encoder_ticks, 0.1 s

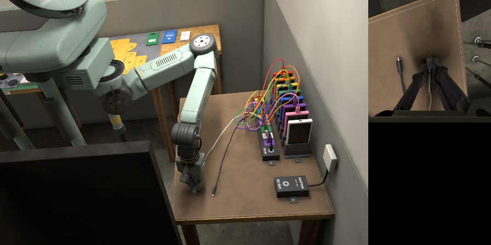R joints -33 102 97 134 86 77 -1, 517 -187 780, 0 0 -100, -99 14 0, 12. Torso joints 618. Base. Camera 720 -829 1665, -22 72 -66, 97 17 -15
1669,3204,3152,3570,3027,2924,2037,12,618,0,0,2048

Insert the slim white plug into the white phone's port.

1644,3224,3107,3568,2981,2943,2063,0,618,0,0,2048
